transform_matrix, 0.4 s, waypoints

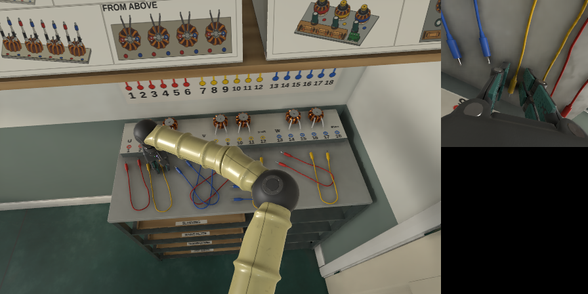R 766 134 18, 0 0 -100, -50 87 0, 30. Base. Camera 302 -233 965, 53 13 -84, 20 -98 -3
matrix: -0.867 -0.499 -0.003 0.766 -0.499 0.867 -0.002 0.134 0.004 0.000 -1.000 0.018; gripper: 0.030
base: 0.000 0.000 0.000

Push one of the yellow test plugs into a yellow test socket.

matrix: -0.867 -0.499 -0.004 0.766 -0.499 0.867 -0.003 0.135 0.005 -0.001 -1.000 0.018; gripper: 0.007
